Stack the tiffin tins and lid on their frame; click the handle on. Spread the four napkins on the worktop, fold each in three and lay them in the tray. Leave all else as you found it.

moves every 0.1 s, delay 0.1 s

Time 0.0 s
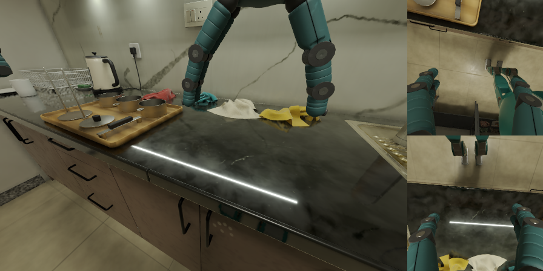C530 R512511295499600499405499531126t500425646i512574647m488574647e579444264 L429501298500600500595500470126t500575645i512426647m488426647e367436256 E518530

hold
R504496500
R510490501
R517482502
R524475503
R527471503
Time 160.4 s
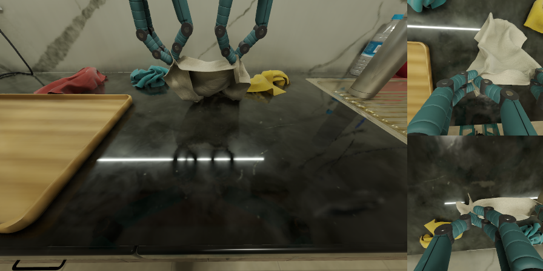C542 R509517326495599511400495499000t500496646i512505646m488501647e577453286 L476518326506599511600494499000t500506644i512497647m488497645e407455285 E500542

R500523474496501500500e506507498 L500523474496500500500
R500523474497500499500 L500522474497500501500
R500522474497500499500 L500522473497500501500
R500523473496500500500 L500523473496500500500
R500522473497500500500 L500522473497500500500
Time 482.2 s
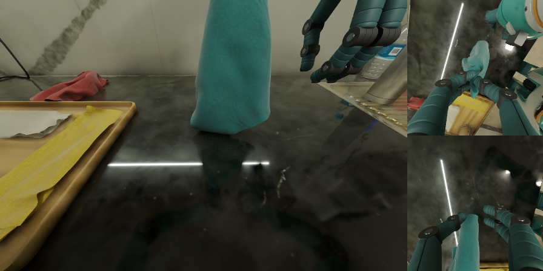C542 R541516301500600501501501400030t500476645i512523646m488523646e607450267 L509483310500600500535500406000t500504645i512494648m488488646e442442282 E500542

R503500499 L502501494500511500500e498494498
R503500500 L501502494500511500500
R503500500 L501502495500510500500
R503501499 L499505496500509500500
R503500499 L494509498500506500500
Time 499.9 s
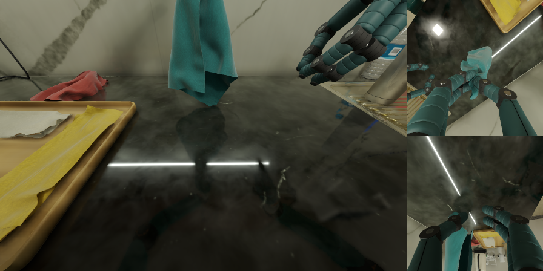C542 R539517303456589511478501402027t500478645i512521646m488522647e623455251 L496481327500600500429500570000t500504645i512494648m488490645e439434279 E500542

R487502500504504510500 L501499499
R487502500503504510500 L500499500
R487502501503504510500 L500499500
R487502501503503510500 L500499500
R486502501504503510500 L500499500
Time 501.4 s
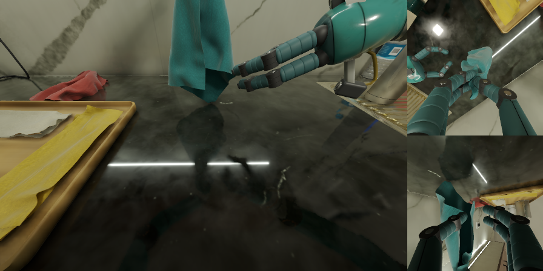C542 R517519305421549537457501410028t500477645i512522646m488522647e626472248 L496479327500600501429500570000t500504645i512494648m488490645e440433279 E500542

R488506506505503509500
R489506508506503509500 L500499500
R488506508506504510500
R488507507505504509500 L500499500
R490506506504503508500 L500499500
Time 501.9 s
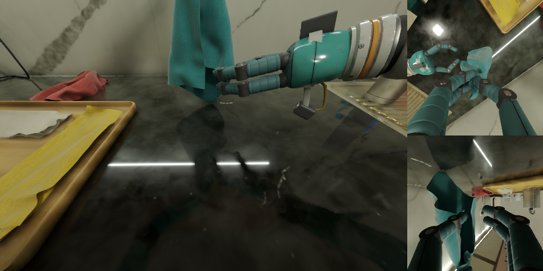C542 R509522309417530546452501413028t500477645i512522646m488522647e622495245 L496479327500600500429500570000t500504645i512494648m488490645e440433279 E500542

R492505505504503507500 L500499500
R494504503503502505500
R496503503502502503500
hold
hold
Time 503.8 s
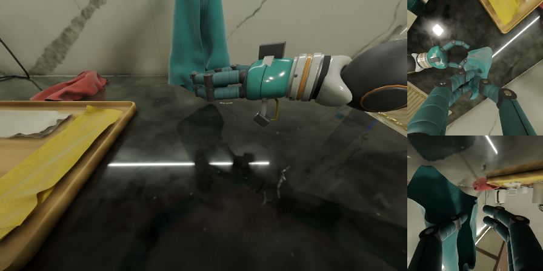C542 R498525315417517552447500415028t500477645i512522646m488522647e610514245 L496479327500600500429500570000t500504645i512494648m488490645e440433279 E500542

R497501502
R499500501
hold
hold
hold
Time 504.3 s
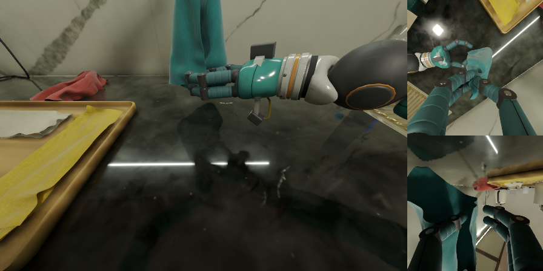C542 R497525316417518552447500415028t500477645i512522646m488522647e608514246 L496479327500600501429500570000t500504645i512494648m488490645e440433279 E500542

hold
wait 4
Rt500502500i500498500m500497499
Rt500505500i500496500m500494499
Ri500496500m500494500
Rt500505500i500496500
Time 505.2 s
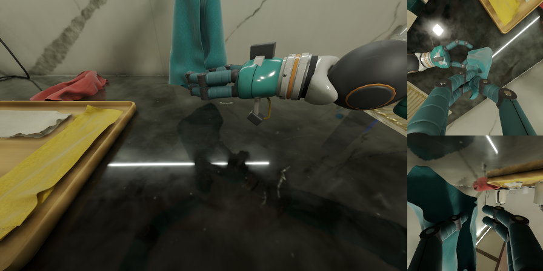C542 R497525316417518552447500415024t500479645i512520646m488520646e608514246 L496479327500600500429500570000t500504645i512494648m488490645e440433279 E500542

Rt500505500i500496500m500496500
Rt500505500i500496500m500495500
Rt500505500i500496500m500495500
Rt500505500i500495500m500495500
Rt500505500m500495500
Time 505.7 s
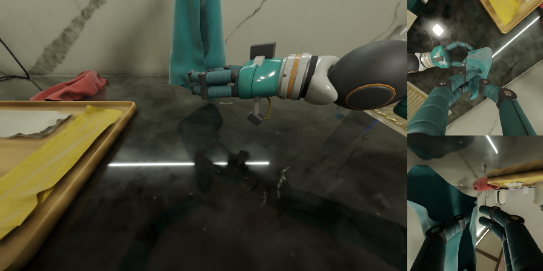C542 R497525316417518552447500415010t500487645i512515646m488513647e608514246 L496479327500600500429500570000t500504645i512494648m488490645e440433279 E500542

Rt500505500i500495500m500495500
Rt500505500i500495500m500495500
Rt500505500i500495500m500495500
Rt500505500i500495500m500494500
Rt500505500i500495500m500494500
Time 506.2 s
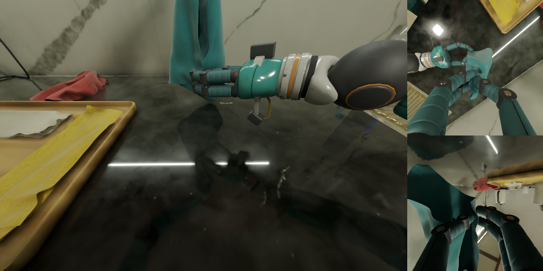C542 R497525316417518552447500415000t500493646i512509647m488507647e608514246 L496479327500600500429500570000t500504645i512494648m488490645e440433279 E500542

Rt500503500i500494500m500493499
Rt500502499i500493499m500494498
Rt500509496i500493497m500491496
Rt500516493i500489495m500487494
Rt500521489i500486492m500483491
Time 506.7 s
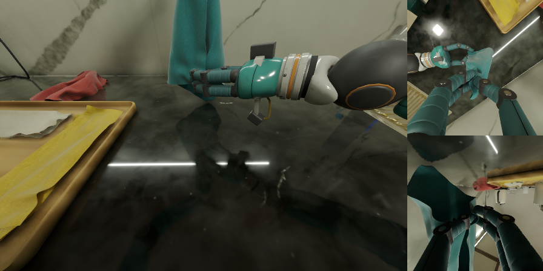C542 R497525316417518552447500415000t500493647i512506648m488505649e608514246 L496479327500600500429500570000t500504645i512494648m488490645e440433279 E500542

Rt500521489
hold
hold
hold
hold
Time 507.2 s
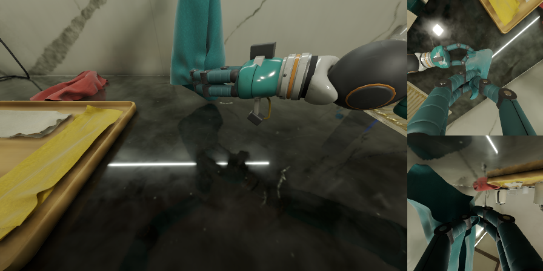C542 R497525316417518552447500415000t500495647i512504647m488506648e608514246 L496479327500600500429500570000t500504645i512494648m488490645e440433279 E500542

hold
hold
hold
hold
hold
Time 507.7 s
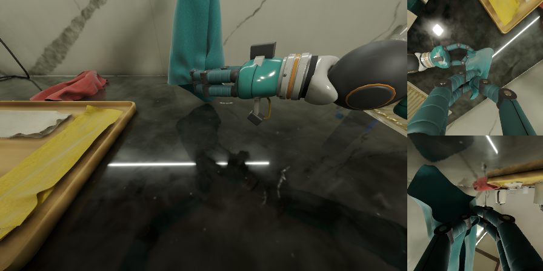C542 R497525316417518552447500415000t500495647i512504647m488506648e608514246 L496479327500600500429500570000t500504645i512494648m488490645e440433279 E500542

hold
hold
hold
hold
hold
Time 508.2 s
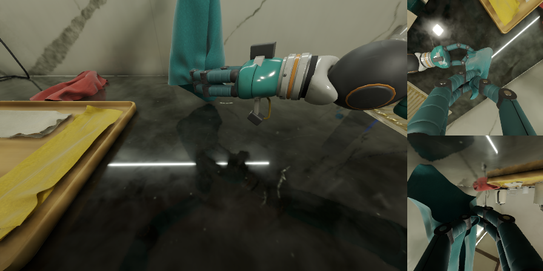C542 R497525316417518552447500415000t500495647i512504647m488506648e608514246 L496479327500600500429500570000t500504645i512494648m488490645e440433279 E500542

hold
hold
hold
hold
hold
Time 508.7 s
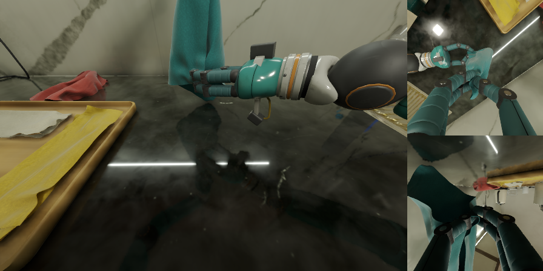C542 R497525316417518552447500415000t500495647i512504647m488506648e608514246 L496479327500600500429500570000t500504645i512494648m488490645e440433279 E500542

hold
hold
hold
hold
hold
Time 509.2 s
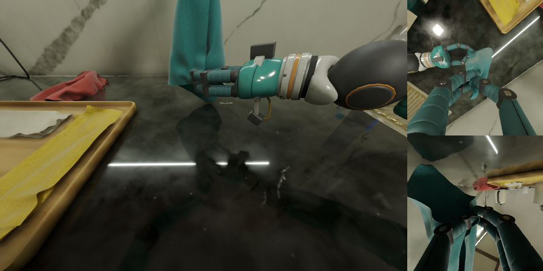C542 R497525316417518552447500415000t500495647i512504647m488506648e608514246 L496479327500600500429500570000t500504645i512494648m488490645e440433279 E500542

hold
hold
hold
R503496500499500498500 L499500500
R506490501498500496500 L498501500500499500500
R509484502497499493500 L496502500500497500500
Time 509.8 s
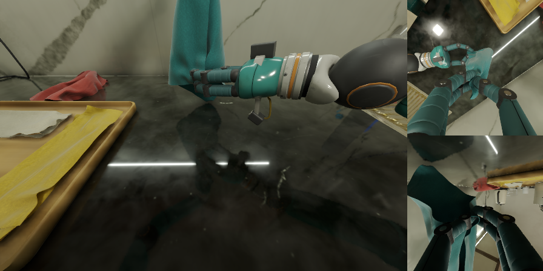C542 R497525316417518552447500415000t500495647i512504647m488506648e609513246 L496479327500600500429500570000t500504645i512494648m488490645e440433279 E500542

R512482502496499490500 L495504500499497500500
R513480502496500489500 L495504500499497500500
R512480502496500489500 L495504500500496500500
R512480502496500490500 L495503500500496500500
R513479502496500490500 L494503500500497500500
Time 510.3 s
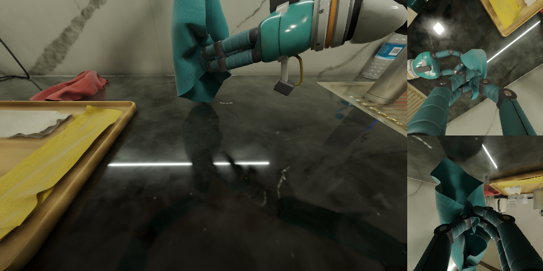C542 R503516317421537550448504415000t500495646i512504647m488506648e615494254 L494480327500600500425500566000t500504645i512494648m488490645e437433279 E500542

R512480502497499489500e504464508 L495503500500497500500
R511481502497499489500 L495503500500497500500
R511483501498500489500 L495503500500497500500
R511483501499500489500 L495503500500496500500
R510484501500500489500 L495503500500496500500
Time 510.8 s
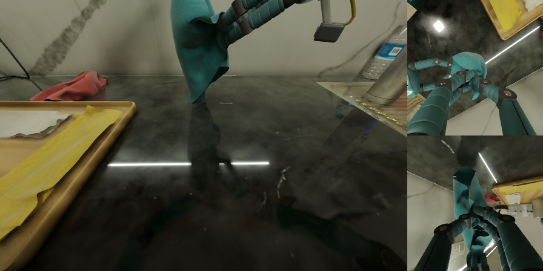C542 R510506318430554547450510414000t500495646i512504647m488506648e618475258 L491482327500600500421500561000t500504645i512494648m488490645e434434279 E500542

R509484502500500489500 L495503500500497500500
R509485501500500489500 L495504500500497500500
R509485501500500488500 L495504500500497500500
R509485501500500488500 L495503500500496500500
R509485501501500489500 L495503500500496500500
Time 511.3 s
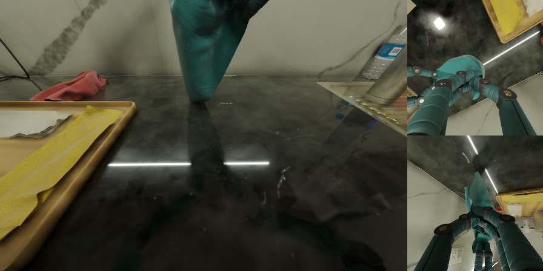C542 R515498319442567547453519414000t500495646i512504646m488506648e616463260 L488484327500600500417500556000t500504645i512494648m488490645e431435279 E500542

R509486501501501489500 L495503500500497500500
R509486501500501489500 L495503500500497500500
R507488501500500491500 L496502500500497500500
R505491501500500494500 L497502500
R502496500500500497500
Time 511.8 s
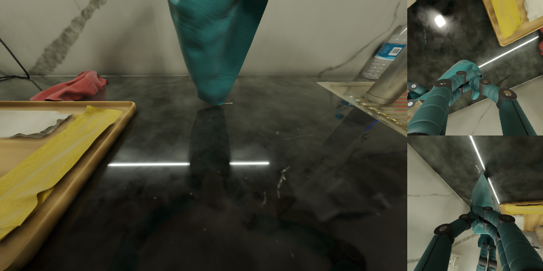C542 R521490319459577548458530415000t500495646i512504646m488506648e613455262 L485486327500600500414500550000t500504645i512494648m488490645e428435279 E500542

R501499500
hold
hold
hold
hold
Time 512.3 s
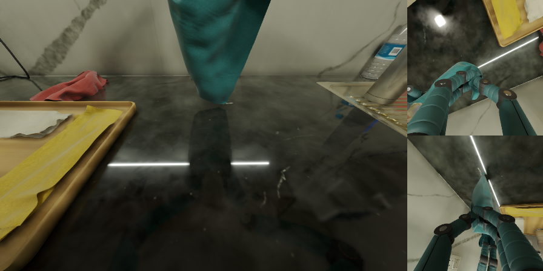C542 R522489319461579548459531415000t500495646i512504646m488506648e613453263 L485486327500600500413500550000t500504645i512494648m488490645e428435279 E500542

R500501501
hold
hold
R499500500
hold
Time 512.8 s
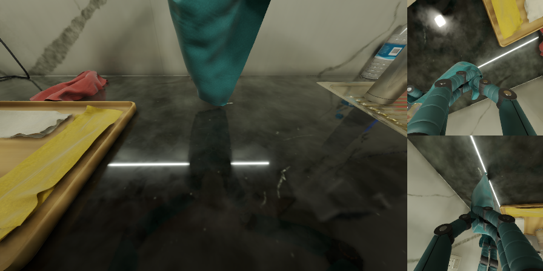C542 R522489320461578548459531415000t500495646i512504646m488506648e613454263 L485486327500600500413500550000t500504645i512494648m488490645e428435279 E500542

hold
hold
hold
hold
hold
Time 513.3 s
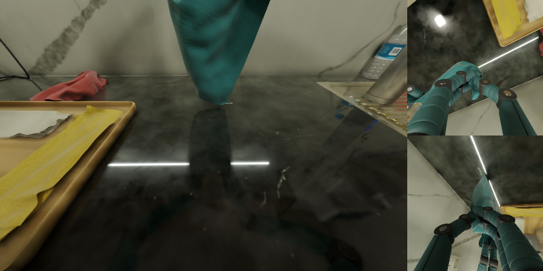C542 R521489320461578548459531415000t500495646i512504646m488506648e612454263 L485486327500600500413500550000t500504645i512494648m488490645e428435279 E500542

Lt500483490i500518491m500512495
Lt500496496i500506495m500503498
Lt500513500i500490498m500492500
Lt500520501i500484499m500487501
Lt500522502i500482500m500486502
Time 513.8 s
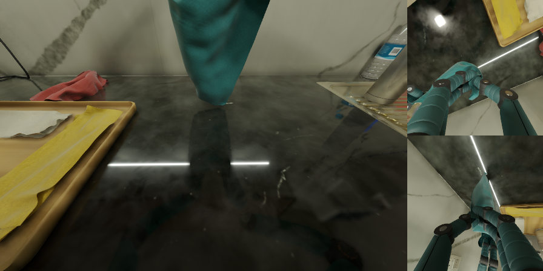C542 R521489320461578548459531415000t500495646i512504646m488506648e612454263 L485486327500600500413500550000t500505643i512492646m488489645e428435279 E500542

Lt500512501i500489501m500492501
Lt500504500i500496500
hold
hold
hold
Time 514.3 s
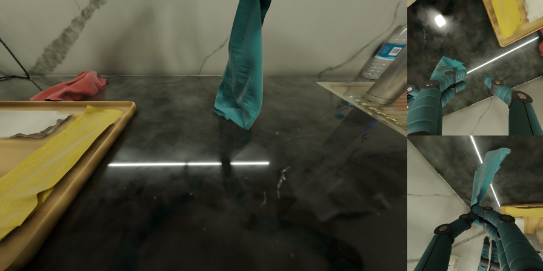C542 R521489320461578548459531415000t500495646i512504646m488506648e612454263 L485486327500600500413500550031t500525645i512477646m488477646e428435279 E500542

L498499500
R501498500501500499500 L495497501
R501497501501500498500 L492495500500501500500
R501495501501499497500 L489494500500503500500
R501494500502499496500 L487495499501505499500
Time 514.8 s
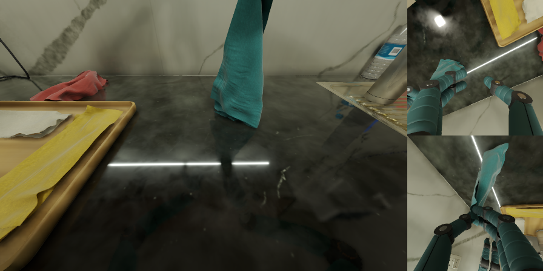C542 R522488320462579549459533415000t500495646i512504646m488506648e612453263 L483485327500600500414500551031t500525645i512477646m488477646e427435278 E500542

R502493500503499496500 L487499498502506497500
R502492501502499495500 L488502498503507496500
R502491501502499495500 L489504497503508496500
R502492501503499495500 L490505497503509497500
R503492501503499495500 L490506497504509497500
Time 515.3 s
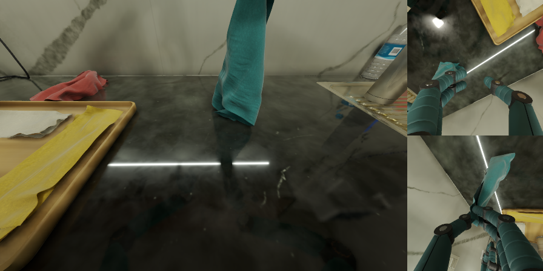C542 R523484320467579551464540415000t500495646i512503646m488506648e611450264 L476485326505600504421502561031t500525645i512477646m488477646e417435276 E500542

R503491500503499495500 L490506497504508496500
R502492500503500495500 L489505497503508496500
R502492501502499495500 L489506497503508496500
R502492501502499495500 L490506497504508496500
R503491501503499495500 L490506497504509496500
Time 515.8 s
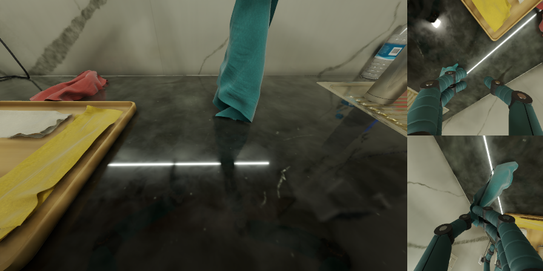C542 R524480321474579555470547417000t500495646i512503646m488506648e609446264 L471488325513599509432502573031t500525645i512477646m488477646e405438272 E500542

R503491501503499495500 L490505497503509496500
R503492501503499495500 L490506497503508496500
R502492501502499496500 L490506497503508496500
R502492501502499496500 L490506497503509496500
R502492501503499495500 L490506498503509496500
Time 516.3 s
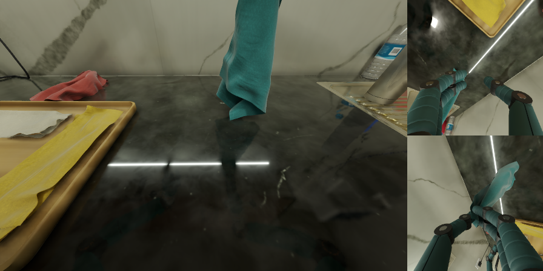C542 R526475321480579558476554419000t500495646i512503646m488506648e608443264 L465491323522597513445502583031t500525645i512477646m488477646e395442268 E500542

R502492501503500495500 L491506497504508496500
R503492500502500495500 L492507497503508495500
R503492501502499495500 L494508496502507494500
R502492501503499495500 L497509496502507494500
R502492501503499495500 L499510495502507493500
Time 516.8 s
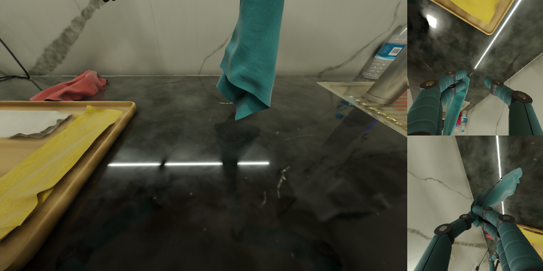C542 R528471322486578562482559421000t500495646i512503646m488506648e606440265 L461494322532594514458501591031t500525645i512477646m488477646e387447263 E500542

R502492501503499495500 L499511495502507493500
R502492500503499495500 L499511495502507493500
R502492500502499495500 L499511495502507493500
R503492501502499495500 L499511495502507493500
R503492501503499495500 L499510495502507493500e492507492
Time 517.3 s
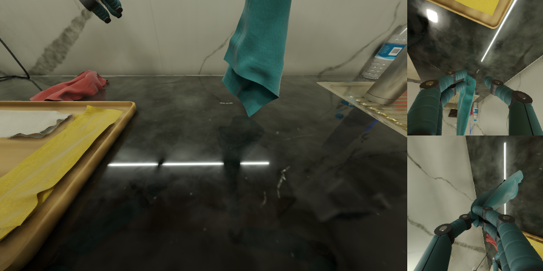C542 R529466322492575566490565425000t500495646i512503646m488506648e604437265 L461501318547587512472502596031t500525645i512477646m488477646e381453258 E500542

R503492501503499495500 L499510495502507493500
R502492501503499495500 L500511495502507493500
R502493501502499496500 L500511495501506494500
R502493500502499496500 L499508496501505495500
R502495500502500497500 L499506497502505495500
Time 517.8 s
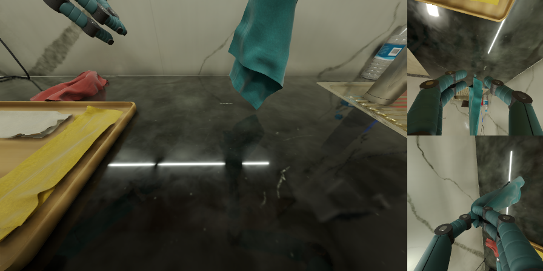C542 R530463323497572569497569428000t500495646i512503646m488506648e603435264 L461506316558581509484501599031t500525645i512477646m488477646e377459255 E500542

R501497500501500498500 L500505498501504496500
R500497500 L500504499
hold
hold
hold
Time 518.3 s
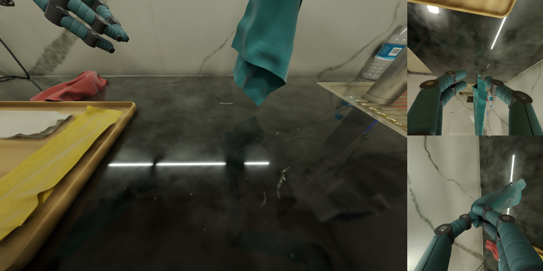C542 R531460323500571571500571429000t500495646i512503646m488506648e602433264 L461509314564577506490500599031t500525645i512477646m488477646e376461253 E500542

hold
hold
hold
hold
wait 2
L500500499
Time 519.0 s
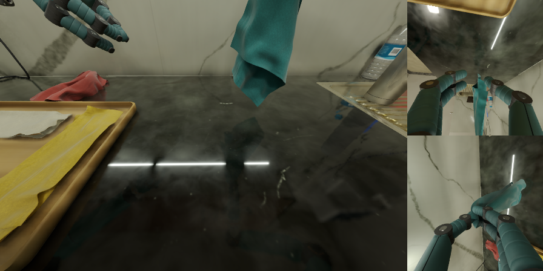C542 R531460323500571571500571429000t500495646i512503646m488506648e602433264 L461509314564577506490500599031t500525645i512477646m488477646e376461253 E500542

hold
hold
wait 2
R501500500500499499500 L503500500500501498500i500499500m500499500
R501500500500498499500 L505500501500501497500
R500500499500496500500 L508500502500501496500
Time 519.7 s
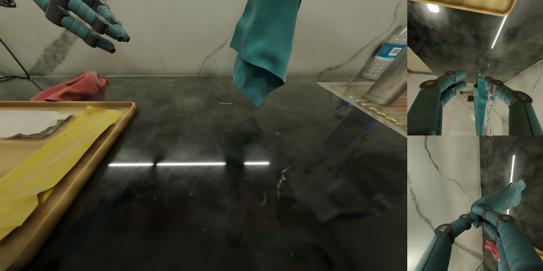C542 R531460323499571571501571429000t500495646i512503646m488506648e602433264 L462509314565576506491501600031t500525645i512477646m488476646e376462253 E500542

R500500498500495500500 L511499502500502495500
R501500498500495500500 L514500502500503493500
R501500498500494500500 L516501503500503492500
R501500498500493500500 L517500504500503491500
R500499498500493500500 L518500504500503491500
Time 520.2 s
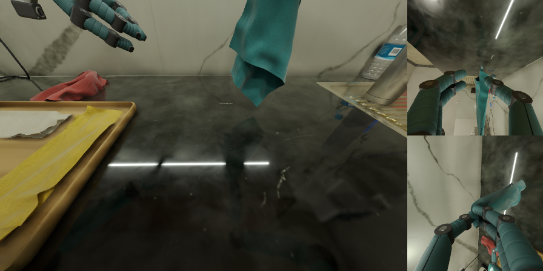C542 R531460322492571570508571430000t500495646i512503646m488506648e606434262 L469509316574567503495501600031t500525645i512476646m488476647e378467256 E500542

R500499498500493500500 L518500503500503491500
R501500498500493500500 L517500503500503491500
R501500498500493500500 L517501503500503491500
R501500498500493500500 L518500503500503491500
R500500498500493500500 L518500503499503491500
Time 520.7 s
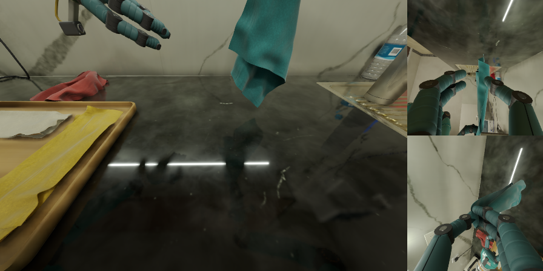C542 R531460321483571569518571432000t500495646i512503646m488506648e610436259 L479509317584554498502502600031t500525645i512476646m488476647e382475260 E500542

R500500498500493500500e507499493 L517500504500503491500
R501499498500493500500 L517501504500503491500
R501499498500494500500 L517500503500503492500
R501499498500494500500 L518499503500503492500
R500501498500493500500 L518501503500503491500
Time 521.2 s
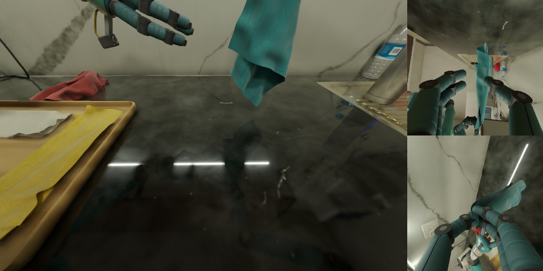C542 R531459320474570566526571435000t500495646i512503646m488506648e614436256 L489508319592539492508501600031t500525645i512476646m488476647e389484264 E500542

R500500499500493500500 L518501503500503491500
R501499498500493500500 L517500503500503491500
R501500498500494500500 L515500503499503492500
R500501499499495500500 L512501502499502494500
R500500499500496500500 L509500502500501496500
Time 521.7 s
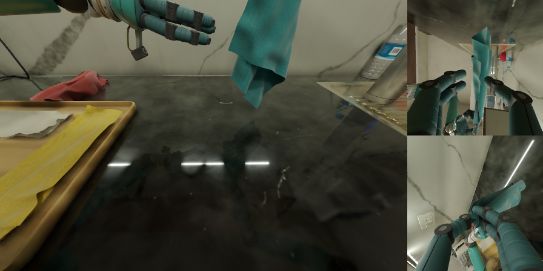C542 R531459319467571563534571438000t500496646i512503646m488506648e617438253 L498508320596525487514501599031t500525645i512476646m488476647e398493268 E500542

L506500502500501497500
R500500499500499500500 L503500501500501498500
hold
L500500500
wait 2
L502501499t500497500i500504500m500504500
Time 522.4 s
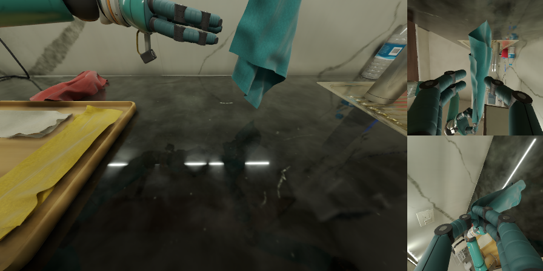C542 R531459318465571561536571439000t500496646i512503646m488506648e617438253 L501508321597520485515500599031t500525645i512476646m488476647e402496269 E500542

L504501499t500495499i500504499m500504499
L506502499t500497500i500503500m500503500
L508503499500500501500t500494498i500504499m500504499
L511504499t500487495i500510497m500510497
L513503499t500498500i500502500m500502500
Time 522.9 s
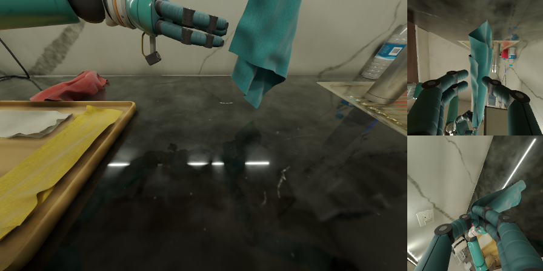C542 R531459318465571561536571439000t500496646i512503646m488506648e617438253 L504509320597521485515500599023t500520645i512480646m488480646e403496269 E500542

L513504499500500501500t500505502i500497501m500498501
L512504498i500495502m500495502
L511503498
L509503499500499501500
L507503500
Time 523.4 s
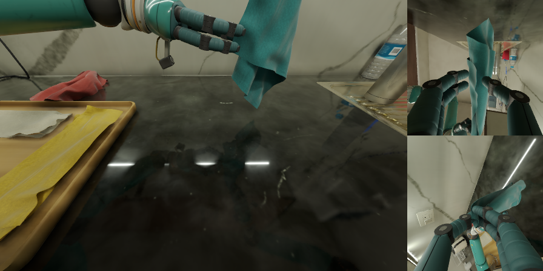C542 R531459318465571561536571439000t500496646i512503646m488506648e617438253 L511511320596522485515500599023t500521645i512481646m488481646e407497271 E500542

L505502499
hold
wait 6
Lt500496500i500505500m500505500
hold
Lt500496500i500505500m500505500
